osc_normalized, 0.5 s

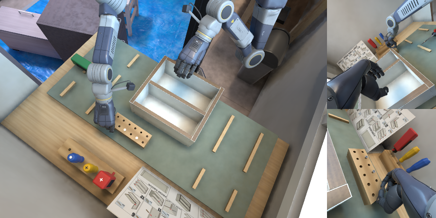R 681 -77 65, 1 1 -100, 86 51 1, 0, tips 18 36 105, 19 55 106, 6 43 69, -10 40 61, -21 39 55. L 383 71 212, 14 -2 -99, -98 12 -15, 34, tips 15 -22 124, 21 -71 125, 4 -71 125, -12 -71 122, -28 -74 109. Base. Camera 798 170 840, -34 -12 -93, -49 87 7

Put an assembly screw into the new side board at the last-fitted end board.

[0.006, 0.000, 0.048, 0.000, 0.000, 0.000, 0.99, -0.003, 0.009, -0.002, 0.000, 0.000, 0.000, 0.001, 0.001, -0.035, 0.001, 0.005, -0.021, -0.006, 0.007, -0.022, 0.000, 0.000, 0.000, 0.000, 0.000, 0.000, 0.30, 0.000, 0.000, 0.000, 0.000, 0.000, 0.000, 0.000, 0.000, 0.000, 0.000, 0.000, 0.000, 0.000, 0.000, 0.000, 0.000, 0.000, 0.000]
